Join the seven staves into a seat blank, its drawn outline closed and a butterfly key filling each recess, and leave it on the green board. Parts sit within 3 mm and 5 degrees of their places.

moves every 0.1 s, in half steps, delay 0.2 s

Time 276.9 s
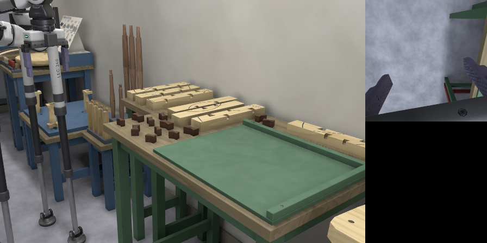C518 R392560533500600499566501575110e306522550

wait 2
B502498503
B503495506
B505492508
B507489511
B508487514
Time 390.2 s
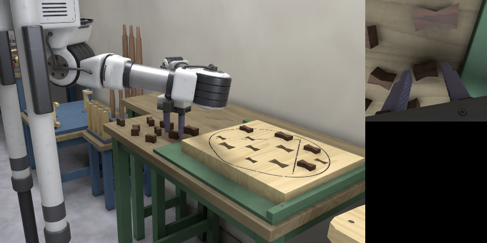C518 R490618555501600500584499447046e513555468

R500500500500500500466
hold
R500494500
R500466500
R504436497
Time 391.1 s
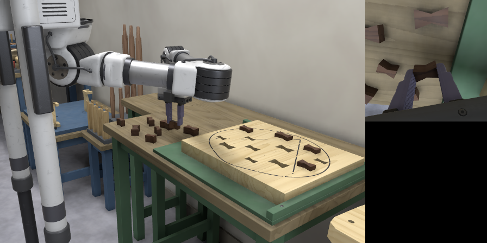C518 R492606554501600500584499446033e513549466

R599500423498512500500
R599500421500512500500
R599500421500510500500
R599500421500510500500
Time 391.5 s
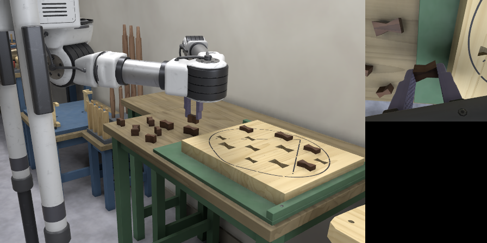C518 R509599540501600499580499440033e509546450

R599500421500512500500e472504453
R599500421500512498500e479506467
R599502421498510498500e485498476
R599500421500510498500
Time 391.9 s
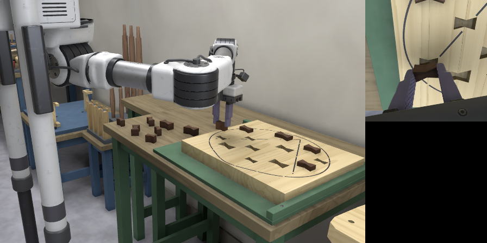C518 R531598523500600500575500434033e502546437

R599498423500512498500
R599500421500512498500
R599500423500510498500
R599500423500510498500
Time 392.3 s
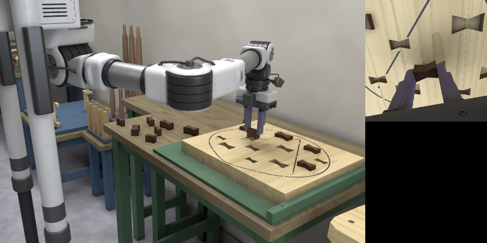C518 R553598505500600499569499428033e499545433

R597500426498512498500
R592500429498510498500
R578500440500508498500
R562502453500508498500
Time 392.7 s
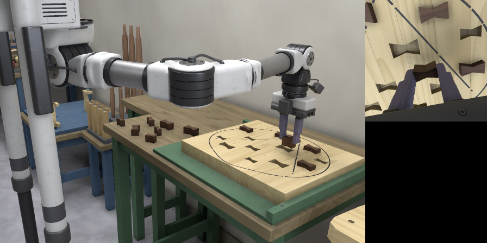C518 R574598488500600499563499422033e501544436

R539510472
R520516490
R508512498
hold
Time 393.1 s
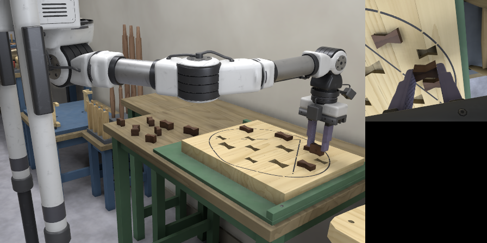C518 R588600477500600499559499419033e505544443

hold
hold
hold
R507508507
R515514511
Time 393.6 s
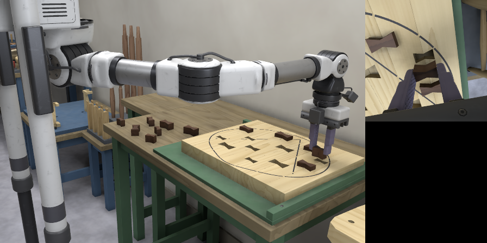C518 R588601477500600498559498419033e505544443

R512516510
R507514507
R504514501
R502516500
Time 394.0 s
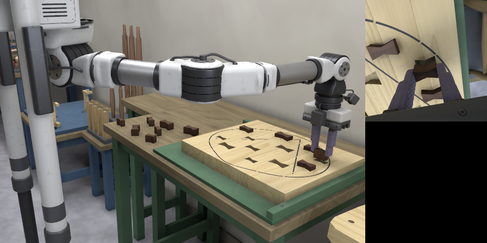C518 R591603479500600498559499419033e507545446

R500520500
R500520500
R500514500
hold
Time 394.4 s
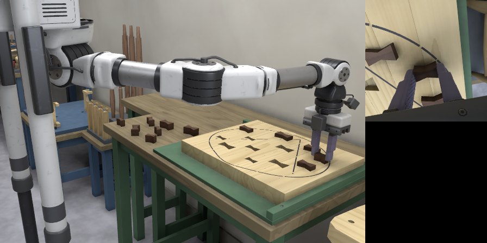C518 R591607479500600498559498419033e507547447

hold
R500502500500500500510
R500502500500500500508
hold
hold
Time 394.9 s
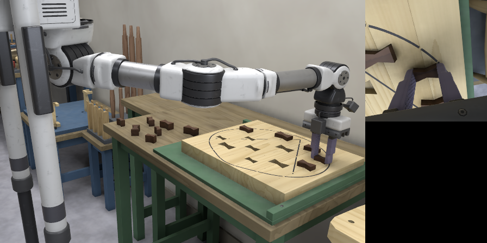C518 R591608479500600498559498419033e507547447

R500492500
R500478500
R486470513
R463470538502498500500
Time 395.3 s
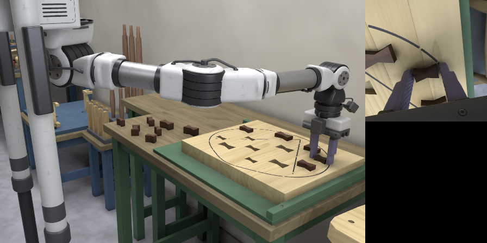C518 R591608479500600498559498419041e507547447

R441480561502496500504
R424490578500494500500e484506473
R415498586500494502506e491514484
R414502589500494502500e494510491
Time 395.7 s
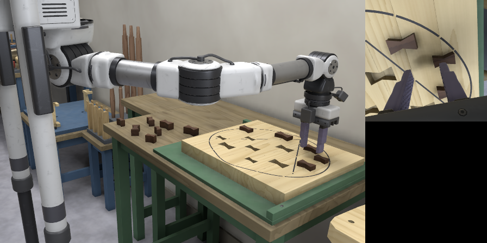C518 R584602486501600499560499420041e505545442

R412502589500494502500
R412500589500494502503
R414500589500494502505
R414500591500494502500
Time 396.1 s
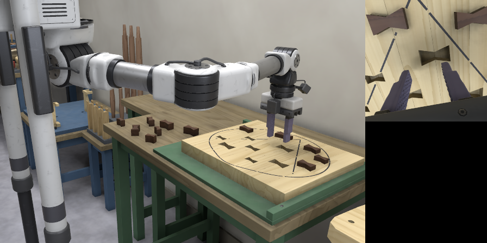C518 R565602505501600499564498423047e503547439

R414500589500494502500
R414500589500494500500e517510535
R414502589500494500505
R414502589500494502500
